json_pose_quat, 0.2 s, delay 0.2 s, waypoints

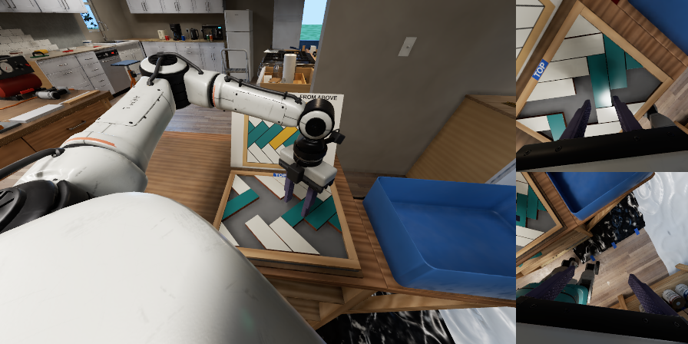R 300 -223 308, 0 0 -100, 0 -100 0, 128. L 424 206 88, 0 0 -100, -9 -100 0, 53. Base. Head 46 42. Camera 129 60 493, 52 53 -67, 72 -70 0
{"right": {"position": [0.300, -0.223, 0.308], "rotation": [0.000, -1.000, 0.000, 0.000], "gripper": 0.128}, "left": {"position": [0.424, 0.206, 0.088], "rotation": [0.000, 0.999, -0.045, 0.000], "gripper": 0.053}, "base": [0.000, 0.000, 0.000], "head": [0.800, 0.733]}

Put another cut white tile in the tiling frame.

{"left": {"rotation": [0.000, 0.999, -0.043, -0.002]}, "base": [-0.030, -0.002, 0.130], "head": [0.794, 0.733]}
